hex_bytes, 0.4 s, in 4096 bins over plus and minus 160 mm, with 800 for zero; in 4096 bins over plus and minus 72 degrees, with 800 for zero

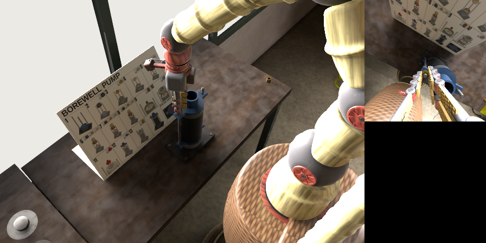R -15 796 638, 0 100 0, 17 0 99, 16. Base. Camera 1060, 0 81 59, 100 1 0

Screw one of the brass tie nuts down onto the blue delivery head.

8008008007FE7FF804C46800800800
